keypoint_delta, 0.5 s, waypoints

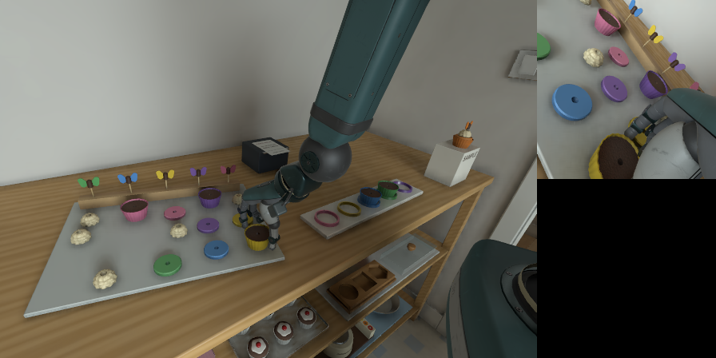R 4 356 435, 0 100 0, -69 0 72, 45, tips 15 6 125, 15 87 125, 6 43 74. Base. Camera 1213, 3 47 88, 100 -7 0

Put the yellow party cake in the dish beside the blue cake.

R500500500492500508508500492t500506500i500489500m500500500 B500500500
